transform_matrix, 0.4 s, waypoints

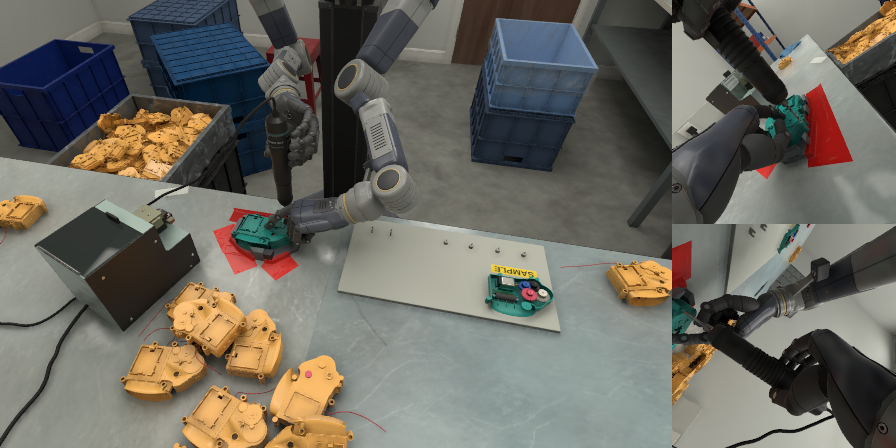R 510 -6 192, 98 -17 -4, 17 98 -6, 32, tips 15 25 124, 21 72 125, 4 72 125, -13 72 121, -28 69 109. L 552 25 19, 7 -36 -93, -17 91 -37, 0, tips 32 -78 95, 29 -110 122, 5 -40 64, -10 -37 59, -22 -37 54. Base. Camera 1067 217 611, -69 -15 -71, -22 98 0
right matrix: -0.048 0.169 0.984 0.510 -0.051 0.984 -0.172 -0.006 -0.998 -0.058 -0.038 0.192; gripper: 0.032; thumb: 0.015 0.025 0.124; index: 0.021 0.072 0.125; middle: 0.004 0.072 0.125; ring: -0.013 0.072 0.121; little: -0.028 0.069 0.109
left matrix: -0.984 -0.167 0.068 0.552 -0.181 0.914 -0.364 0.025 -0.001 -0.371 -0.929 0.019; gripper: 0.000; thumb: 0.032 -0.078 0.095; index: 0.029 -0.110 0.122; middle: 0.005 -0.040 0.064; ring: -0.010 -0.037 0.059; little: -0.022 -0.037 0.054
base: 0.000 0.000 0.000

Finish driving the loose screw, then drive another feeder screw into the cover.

right matrix: -0.046 0.178 0.983 0.511 -0.051 0.982 -0.181 -0.006 -0.998 -0.059 -0.037 0.191; gripper: 0.017; thumb: 0.013 0.058 0.112; index: 0.021 0.055 0.121; middle: 0.005 0.060 0.121; ring: -0.011 0.066 0.120
left matrix: -0.983 -0.172 0.060 0.551 -0.182 0.927 -0.327 0.025 0.001 -0.333 -0.943 0.012; thumb: 0.033 -0.078 0.095; index: 0.028 -0.098 0.125; middle: 0.006 -0.040 0.065; ring: -0.010 -0.037 0.058
